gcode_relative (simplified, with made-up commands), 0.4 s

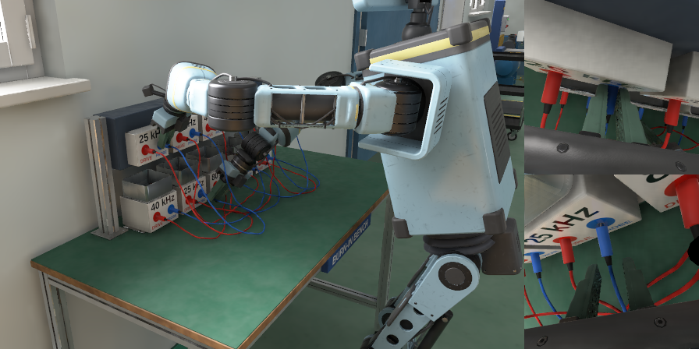R 604 136 43, 48 42 -76, 0 -88 -48, 26. L 663 277 249, 50 -12 -86, 0 -99 14, 11. Base. Camera -229 1217 624, 49 -80 -35, -85 -52 0

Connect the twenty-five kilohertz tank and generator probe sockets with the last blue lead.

T1 G91 G1 X1.8 Y0.4 Z0.4 A0.0 B0.0 C0.0 S16.0
T2 G91 G1 X0.0 Y0.0 Z0.0 A0.0 B0.0 C0.0 S0.0
